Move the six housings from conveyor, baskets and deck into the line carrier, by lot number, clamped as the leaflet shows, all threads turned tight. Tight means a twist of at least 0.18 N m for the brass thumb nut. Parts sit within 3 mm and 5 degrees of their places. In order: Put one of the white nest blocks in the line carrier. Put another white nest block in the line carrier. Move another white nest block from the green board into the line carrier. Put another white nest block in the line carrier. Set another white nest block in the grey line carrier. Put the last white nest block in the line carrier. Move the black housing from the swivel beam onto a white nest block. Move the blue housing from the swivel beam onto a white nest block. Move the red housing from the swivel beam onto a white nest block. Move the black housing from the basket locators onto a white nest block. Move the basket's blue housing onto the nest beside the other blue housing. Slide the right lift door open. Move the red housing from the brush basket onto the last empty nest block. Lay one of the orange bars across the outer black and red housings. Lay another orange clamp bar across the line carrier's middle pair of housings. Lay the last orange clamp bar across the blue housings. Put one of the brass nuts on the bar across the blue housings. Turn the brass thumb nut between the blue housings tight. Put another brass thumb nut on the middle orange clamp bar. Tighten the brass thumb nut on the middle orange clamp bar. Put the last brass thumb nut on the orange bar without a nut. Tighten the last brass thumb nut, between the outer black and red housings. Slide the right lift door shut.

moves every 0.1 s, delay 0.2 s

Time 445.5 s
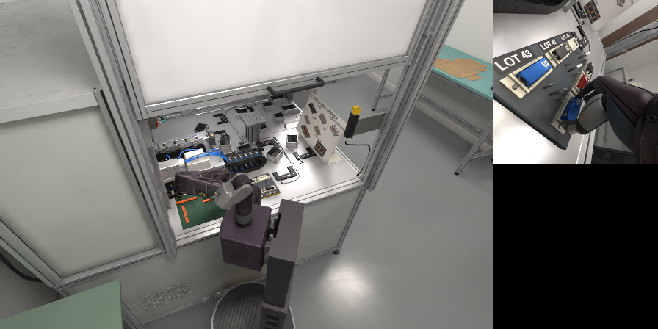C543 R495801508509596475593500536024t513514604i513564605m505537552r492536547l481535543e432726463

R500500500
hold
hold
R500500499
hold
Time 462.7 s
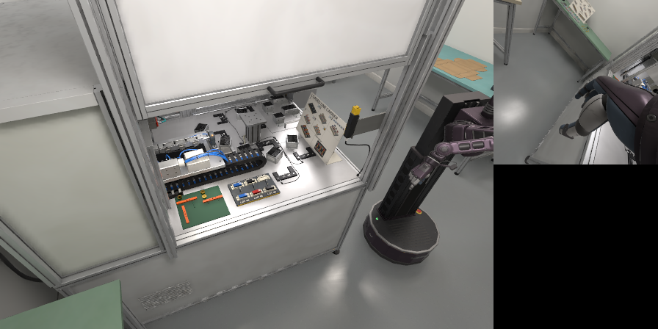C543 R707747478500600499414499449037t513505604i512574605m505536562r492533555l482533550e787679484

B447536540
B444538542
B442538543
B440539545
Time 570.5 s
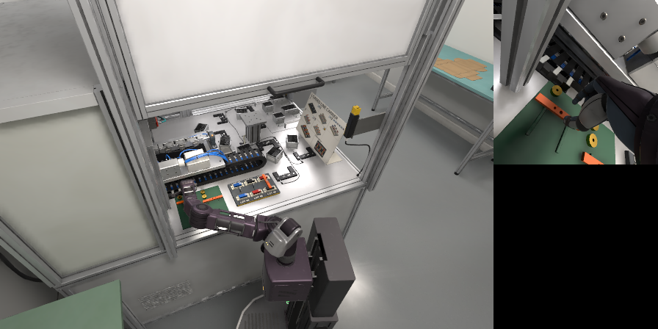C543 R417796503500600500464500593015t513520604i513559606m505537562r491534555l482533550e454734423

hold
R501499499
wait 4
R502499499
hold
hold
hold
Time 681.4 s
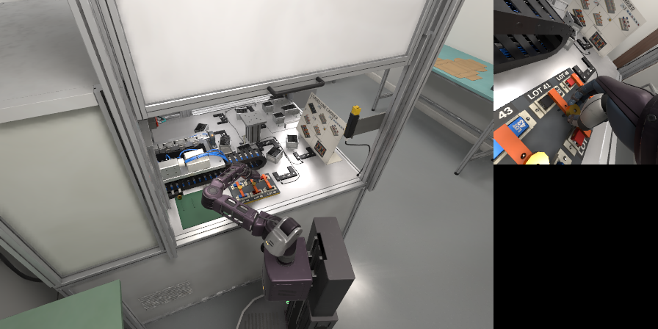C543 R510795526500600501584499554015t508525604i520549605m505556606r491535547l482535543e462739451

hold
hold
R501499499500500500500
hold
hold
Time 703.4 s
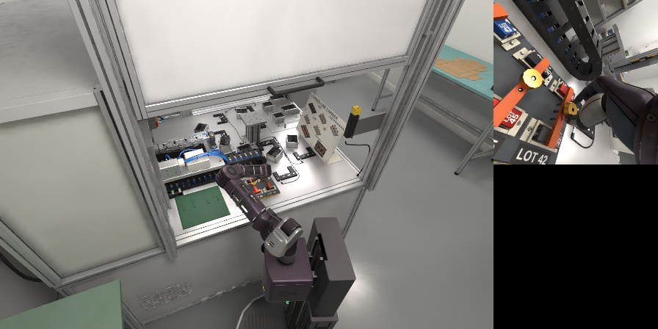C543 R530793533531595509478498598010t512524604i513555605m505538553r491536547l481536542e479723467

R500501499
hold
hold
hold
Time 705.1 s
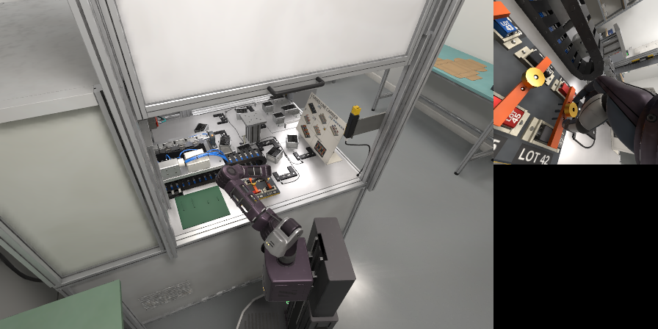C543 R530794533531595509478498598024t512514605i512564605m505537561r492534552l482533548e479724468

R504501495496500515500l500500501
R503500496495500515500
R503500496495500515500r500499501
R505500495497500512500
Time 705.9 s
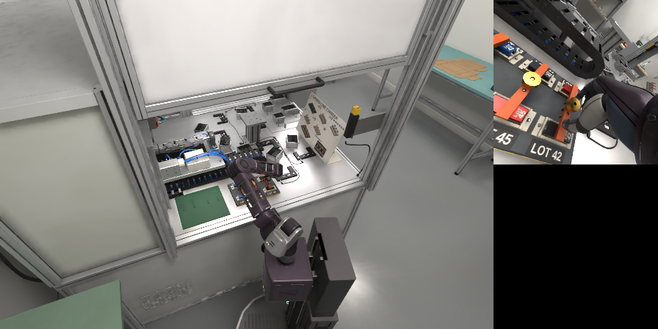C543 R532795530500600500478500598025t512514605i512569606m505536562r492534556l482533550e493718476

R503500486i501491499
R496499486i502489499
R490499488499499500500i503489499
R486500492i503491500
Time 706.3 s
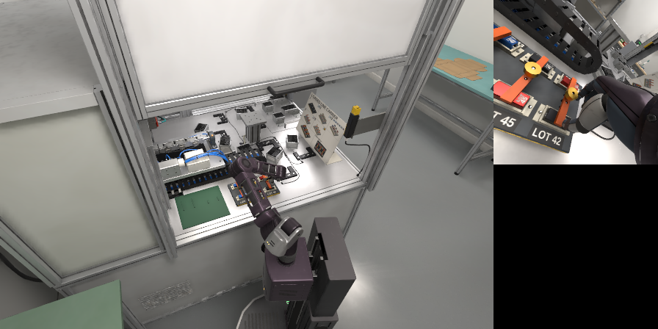C543 R536795526500600501479499598025t512514605i511568605m505536562r492534556l482533550e493717475

R484501497i502497500
R486501503i501501501
R490500507i500503501
R494499509i500506501
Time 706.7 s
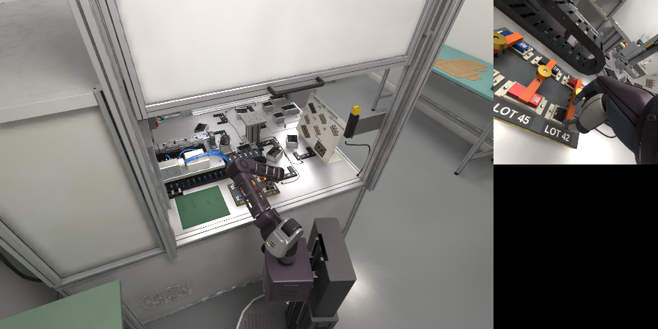C543 R531795523500600500478500598020t512514605i514557604m505536562r492534556l482533550e491716473

R498500511i499508501
R503500511i499510501
R508500510i498511501
R513500507i498512501
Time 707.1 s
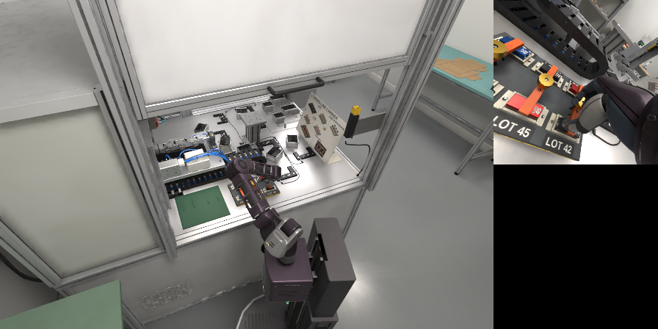C543 R528795526500600500478500598019t512514605i515556605m505536562r492534556l482533550e490716473

R517499503i496511500
R517499496
R512499491i497498499
R506499488i499497500
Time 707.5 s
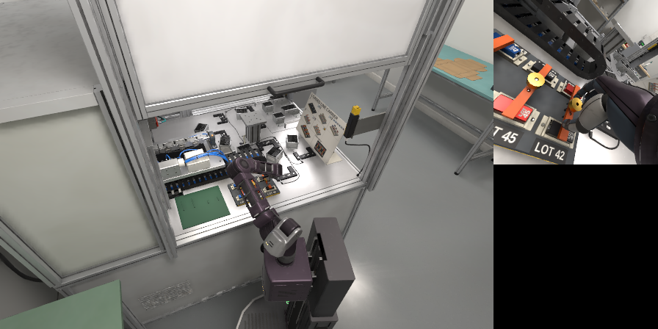C543 R531795530500600499478501597026t512514605i514571606m505536562r492534556l482533550e493718475

R501500487i500495500
R496500488i501494500
R492500488i502490500
R487499491i502488500
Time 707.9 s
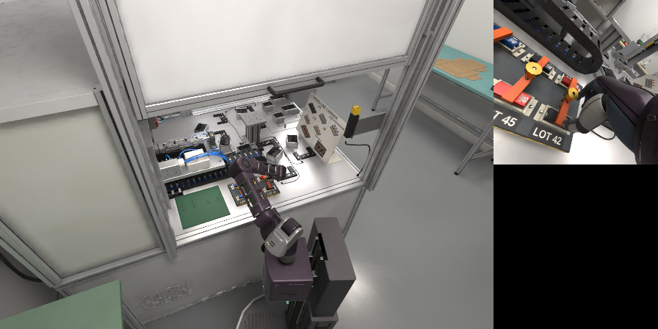C543 R535795526500600500479500598028t512514605i510573605m505536562r492534556l482533550e493718475

R482500495i503487500
R481500501i502493500
R486501507i501500500e499498498
R493501511i500503501e502500501
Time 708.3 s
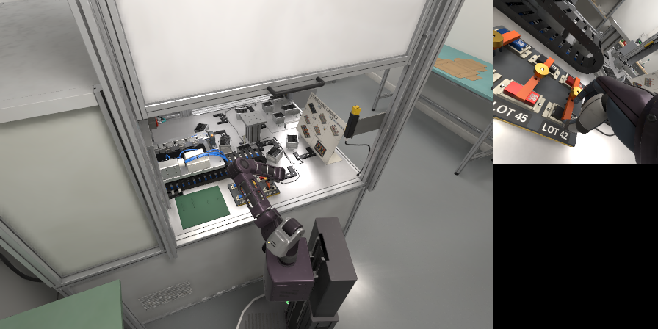C543 R531795523500600500479500598020t512514605i513558604m505536562r492534556l482533550e490716473

R499499511i500506501e504501503
R504499511i499509501e505503505
R509500510i498510501e508504507
R513500507i498511501
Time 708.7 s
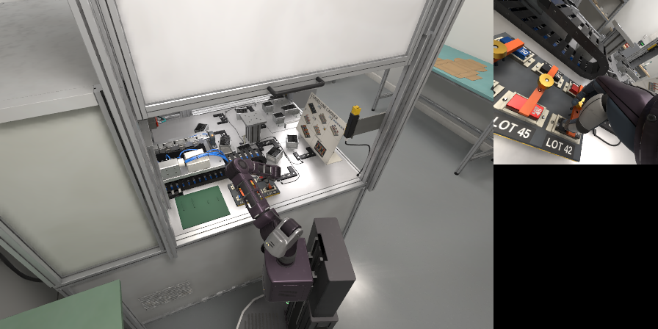C543 R528795526500600500478500598019t512514605i514556605m505536562r492534556l482533550e490716473

R518499503i496512501
R517500497i497505500
R513499491i497499499
R506499487i499497499
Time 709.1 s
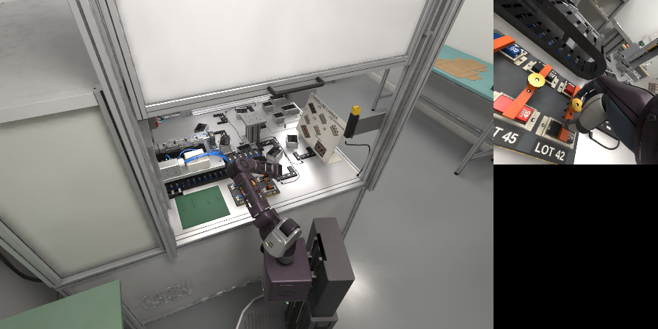C543 R531795530500600500477500597026t512514605i514570606m505536562r492534556l482533550e493717475

R501499486i500495500
R496499488i501494500
R492500489i502491500
R487500491i502488500
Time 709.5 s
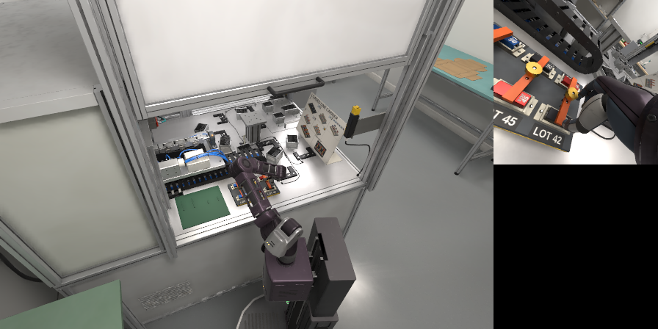C543 R535795526500600500479500598028t512514605i510573605m505536562r492534556l482533550e493717475

R482500495i503488500
R480500501i502493500
R486501508
R494501511i500502500
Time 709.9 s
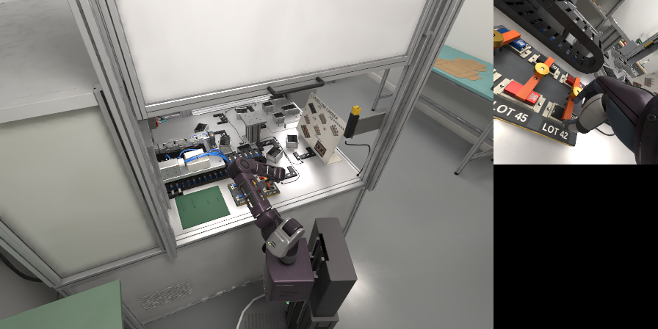C543 R531795523500600500479500598021t512514605i513559605m505536562r492534556l482533550e490716472

R499499511i500506501
R504499511i499509501
R509500510i498511501
R511500507i498512501
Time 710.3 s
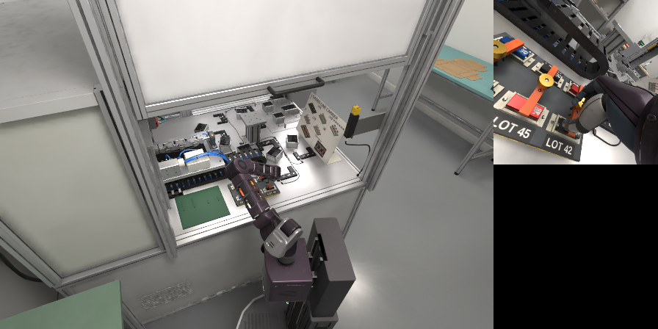C543 R528795527500600499478500597019t512514605i514556604m505536562r492534556l482533550e490717473

Ri497512501
Ri497505500
Ri497500500
Ri498498500
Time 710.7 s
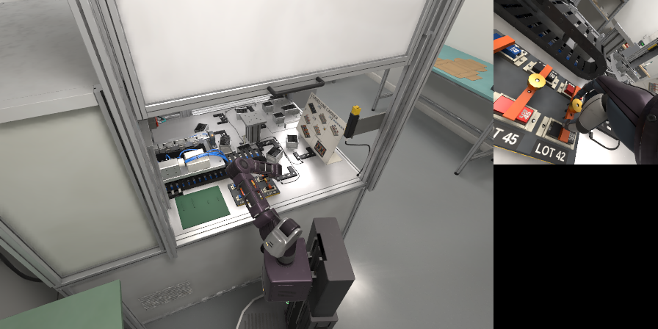C543 R531795530500600499478501598026t512514605i513570606m505536562r492534556l482533550e492718475

Ri499496500
Ri501495500
Ri501494500
R499499499i501494499
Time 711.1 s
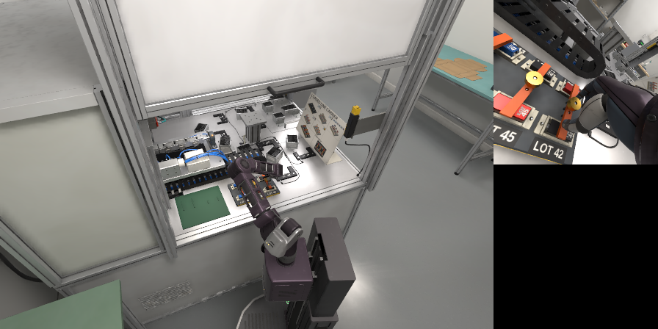C543 R531795530500600500478500598026t512514605i511570606m505536562r492534556l482533550e492718475

Ri501493499
Ri502492499
hold
Ri502492500
R500499498i502491500
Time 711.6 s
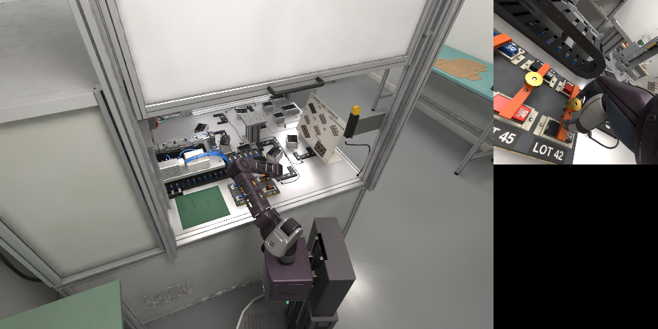C543 R531795530500600500478500598025t512514605i512568605m505536562r492534556l482533550e492718475

R504499497i502490499
R508499495i502490499
R511499492i501489499
R512499489
R507499485i501486499e503498501
R500499483i502486498e499495497
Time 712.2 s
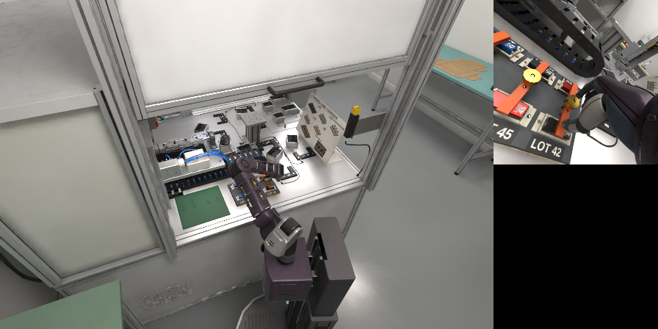C543 R534795529500600500478500598026t512514605i512569605m505536562r492534556l482533550e493718476

R492499485i502489498e495495495
R488500490i501496499e493496494
R487500496i499506501
R487500500i499509502
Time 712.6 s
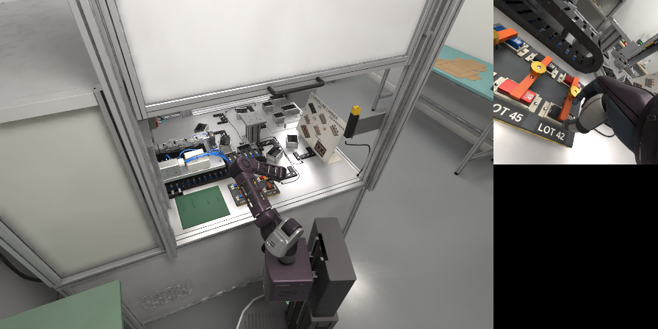C543 R534795524500600500478500598019t512514605i514556604m505536562r492534556l482533550e493717475

R488499504
R490499509i499506501
R495500513i499506500
R501500513
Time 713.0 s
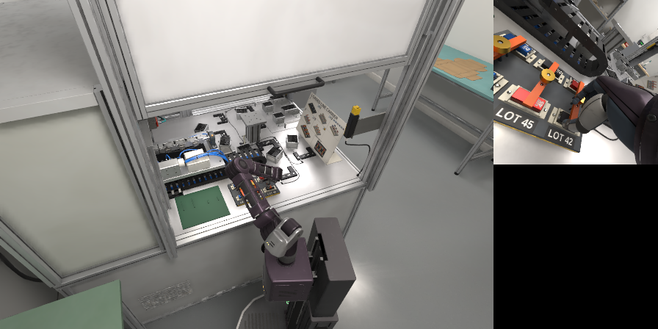C543 R529795524500600500478500598021t512514605i513561605m505536562r492534556l482533550e490716472

R507500511i499506500
R512500509i499506500
R515500504
R516499498
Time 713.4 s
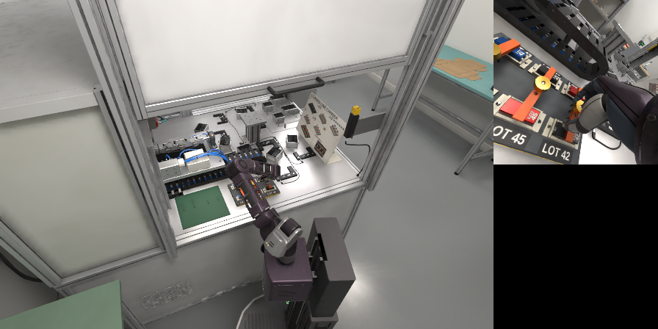C543 R528795529500600499478501597023t512514605i513563605m505536562r492534556l482533550e491717473

R513499492i499498500
R509499489i499496500
R504499486i500495500
R499499485i501493500
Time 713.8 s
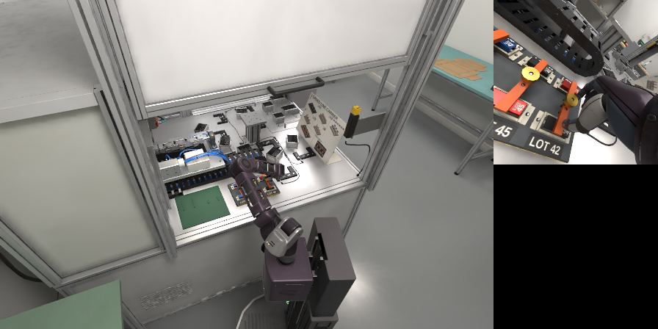C543 R535795529500600500478500598026t512514605i512570605m505536562r492534556l482533550e494718476

R494499486i502492500
R488500488i502491500
R483500494i502494500
R483500500e494495493
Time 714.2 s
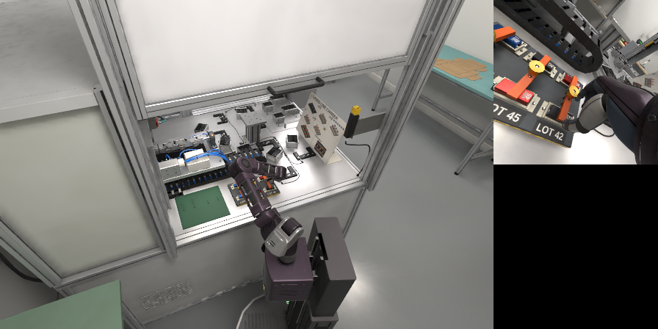C543 R535795524500600500479500598023t512514605i511564605m505536562r492534556l482533550e492717474

R487500506i501501500
R490500509
R496499512i500503501
R501499512i499504501
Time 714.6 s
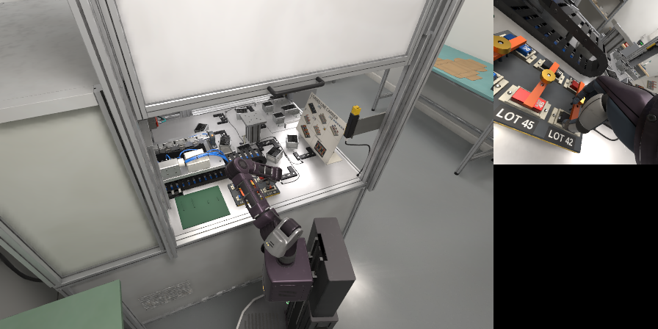C543 R529795524500600500478500598021t512514605i513560605m505536562r492534556l482533550e490715472

R507500511i499506501
R511500510i498508500
R513500509
R510499508i497503500
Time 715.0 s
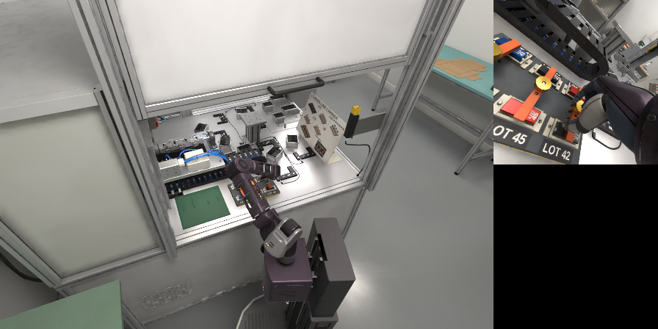C543 R528795529500600500477500597022t512514605i514562606m505536562r492534556l482533550e492717474

R501493505i499500500
R494488503i500498500
R494489501
R497495500i501498500
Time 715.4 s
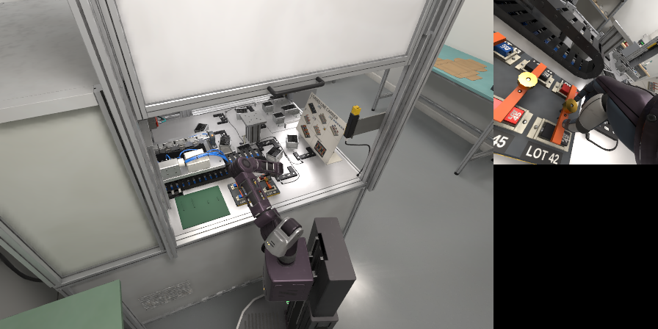C543 R532794532500600499478501598025t512514605i512567606m505536562r492534556l482533550e493717475

hold
hold
hold
hold
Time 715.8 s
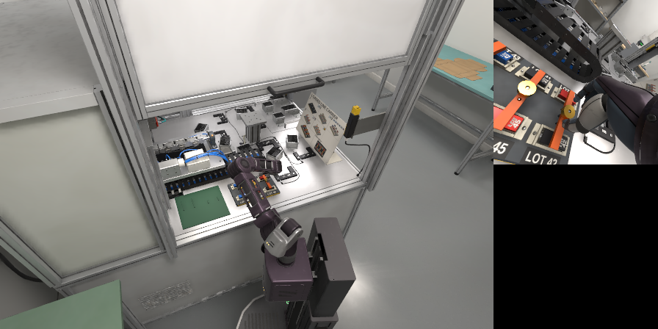C543 R530792533500600500478500598023t512514605i513565606m505536562r492534556l482533550e492716474

Rt500498501i500503501m500500504
Rt500490501i502512501m499504519
Rt501482500i504519500m499524537
Rt501479498i505519498m500544537
Rt501484498i506514498m501545524
Rt500491498i504507498m501534507
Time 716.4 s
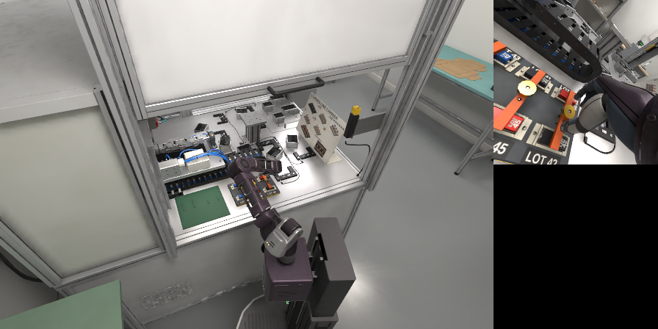C543 R530792533500600500478500598048t512502606i515580607m504546591r492534556l482533550e492716474

hold
hold
hold
Rm500501500
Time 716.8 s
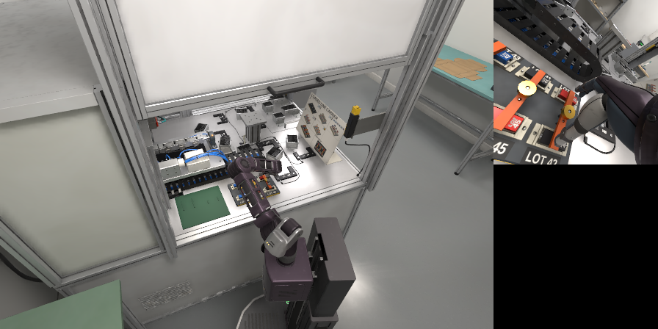C543 R530792533500600500478500598080t513490603i520587605m505588605r492534556l482533550e492716474

hold
Rt500502501i500501500m500498500
R500503499t500517501i500489500m500488500
R501509499t500516501m500488500
R501510500501500500500i500489500m500488500
Rt500510500i500490500m500488500
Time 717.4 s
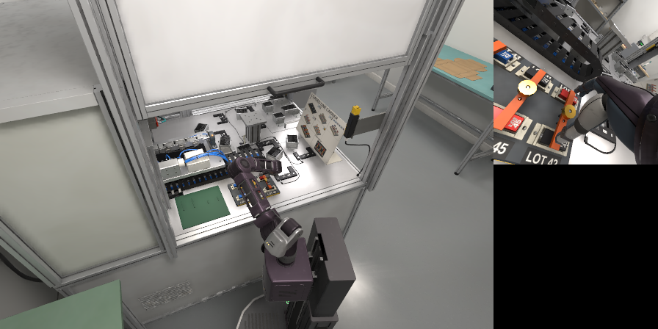C543 R530793533500600500478500598071t513498605i520581606m505583605r492534556l482533550e492717474

R500501499t500511500i500488500m500488500
Rt500507500i500489500m500488500
Rt500504500i500496500m500495500
Rt500499500
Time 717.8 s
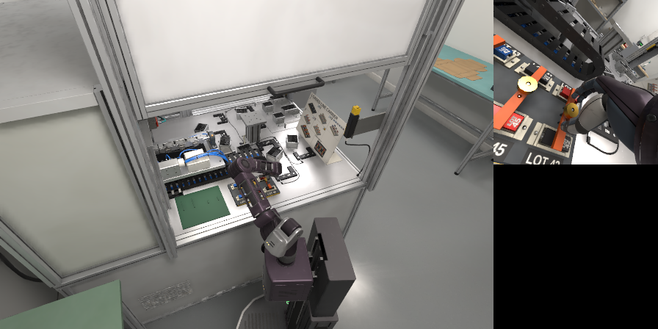C543 R530795533500600500478500598042t513512605i520567606m505568605r492534556l482533550e493718475

Rt500505499i500497499m500498499r500500499
Rt500504500i500494500m500495500r500500499
Rt500504500i500495500r500501500
Rt500504500i500496500m500496500r500500501
Rt500504500i500495500m500495500
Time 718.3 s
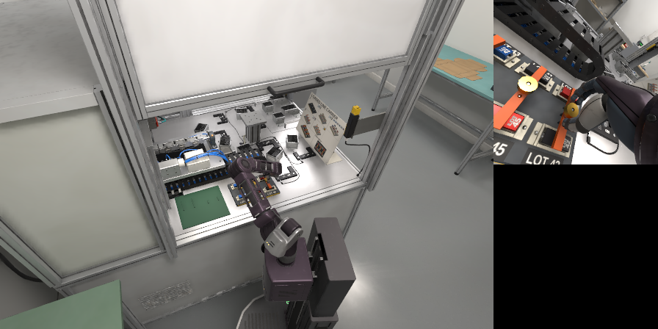C543 R530795533500600500478500598033t513517604i520562605m505562605r492534555l482533550e493718475

Rt500504500i500495500m500495500
Rt500504500i500495500
Rt500504500i500495500m500495500
Rt500499500i500499500m500495500
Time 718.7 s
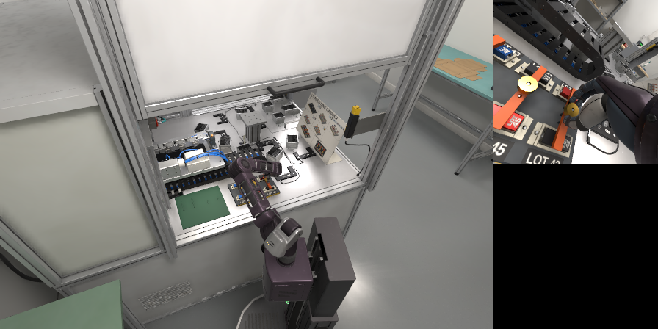C543 R530795533500600500478500598022t513521604i520556605m505556605r492534556l482533550e493718475

Rt501509498i499495499m500496499r500500499
Rt502520493i498490496m500492496r500500497l500501498
Rt503531487i498485494m500487493l501500498
R500500498500502500500t502521493i499489496m500491496
R499499498500509500500r500500498l501500498
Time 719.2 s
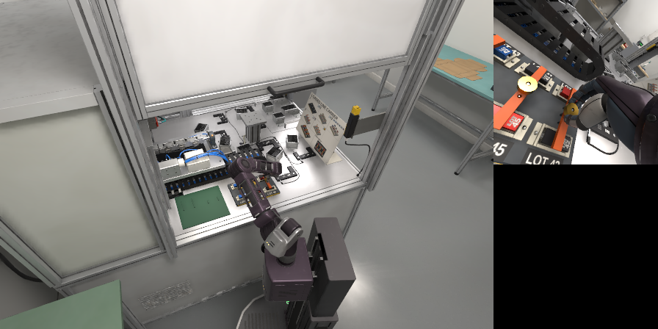C543 R530795533500600500478500598017t513524604i520554605m505554605r492534554l482533548e493718475

R499499498500516500500r500500498
R500499499500519500500t503521492i497489496m499490495r500500498l500500498e492496493
R500499499500520500500t505524491i497487496m499488495r500500498l500500498
R500499499500520500500t506527489i497486495m499487494r500500498
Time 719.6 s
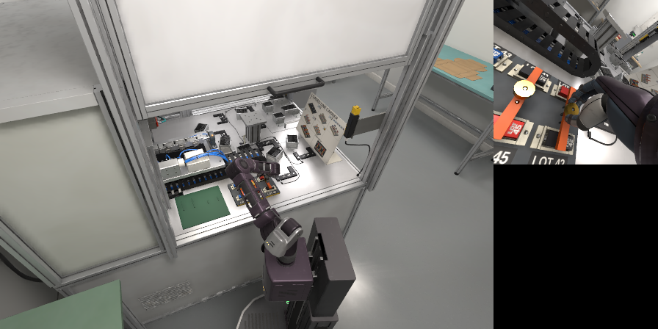C543 R530795533500600500492500600017t511524604i521554605m505554605r492533552l483533546e491718474

R500499499500520499500t506519493i498489496m500491496r500500498l500500498
R500499499500520500500r500500498l500501498
R500499498500520500500r500501498
R500500498500520500500e504488496
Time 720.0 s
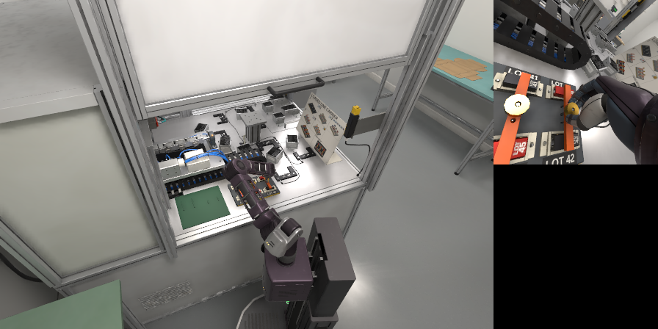C543 R530795533500600500524500597017t511524604i520554605m505554605r492533549l482533544e487716470

R500500498500520500500
R500499498500520500500t505521493i498488496m500490496r500501499l500501500e509488499
R499499499500520500500t506523491i498486495m500489495
R499499499500520500500t506526490i498485495m500487494
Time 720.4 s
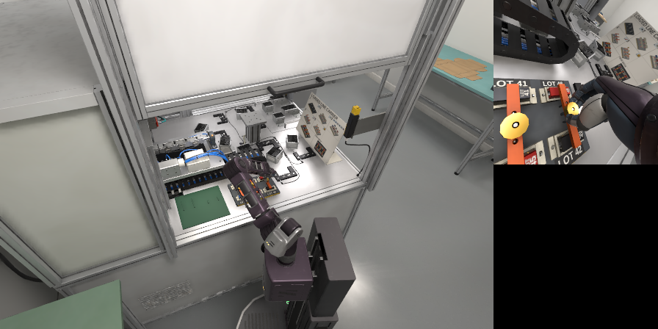C543 R530795533500600500547500589017t512524604i520554605m505554605r492534548l482534543e488712469

R499499499500519500500t507528488i498484494r499501499
R500499498500512500500
R500499498500505500500t509528488m499486493
hold
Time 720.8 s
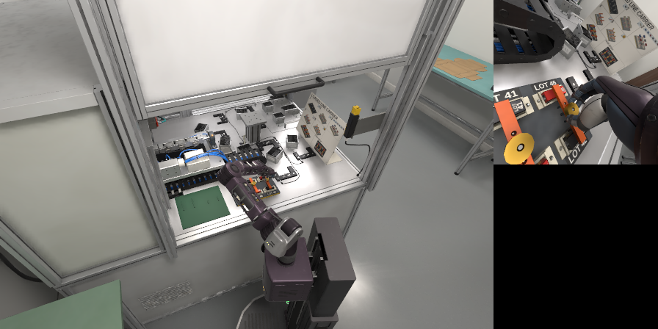C543 R530795533500600500568500574016t509524604i521553605m506554605r492535547l482535543e481718467

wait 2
Rt508520493i497490496m499490495
Rt502506499i499497499m500497499
Rt500499500i500501500m500501500
Rt500497500i500503500m500503500
Rt501495500i500505500m500505500r500500501
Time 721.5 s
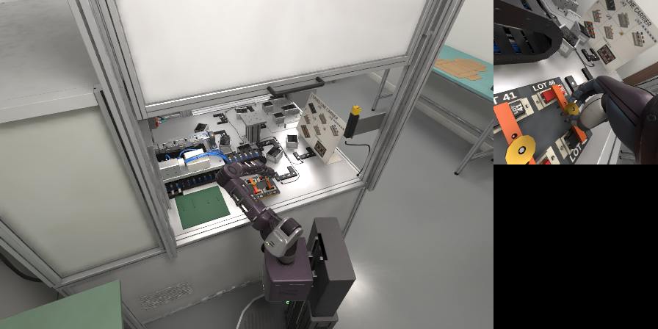C543 R530795533500600500569500573018t509524604i522554605m506556605r491536547l482535543e479721467

Rt502492500i500508500m500507500r500498502l500499503
Rt502494500i499506500m500505500r500499505
Rr500499504l501498503
R500500499500498500500t502500501i498501500m499500500l501499504
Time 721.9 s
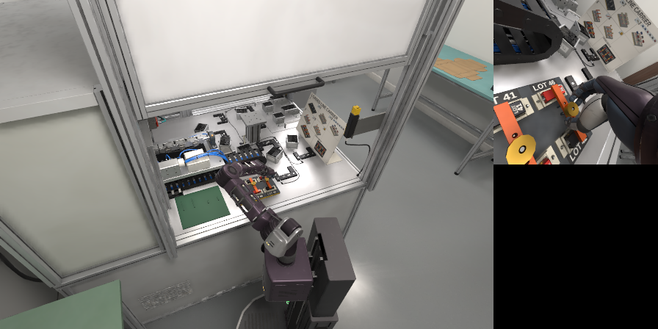C543 R530795533500600500569500572032t511517604i522561605m506562605r491534549l482534545e479721467

R500499499501491500500r500500502
R500499499501484500500l500500503
R501499498500480500500r500500502e539464508
R502501498499479500500e520486506
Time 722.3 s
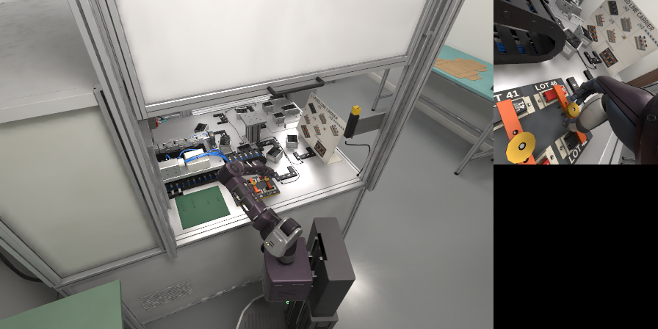C543 R530795533500600500563500578033t512516605i520562605m505562605r491534553l482533549e481718467

R501501498499472500500r500500502
R499500499500462499500
R499498500501455500500
R501498500501453500500
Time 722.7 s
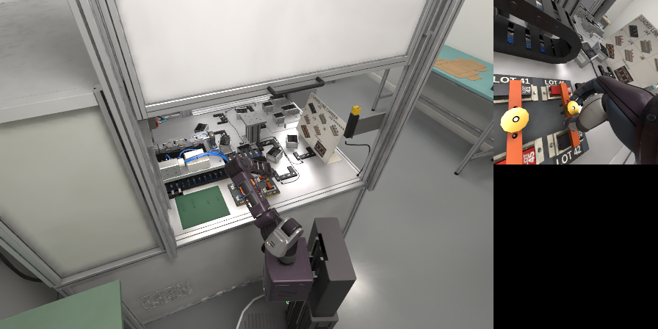C543 R530796532500600499533501594033t513517605i520562605m505562605r491534555l482533550e490711469

R501499499501466500500
R501500499500483500500
hold
hold
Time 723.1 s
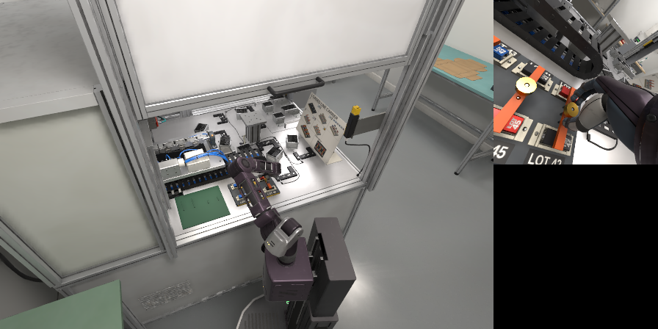C543 R530795533501600500479500598033t513517605i520562605m505562605r491534555l482533550e493717475

Rt500503500i500498500m500498500
Rt500506500i500496500m500495500
Ri500496500
Rt500505500i500496500m500495500
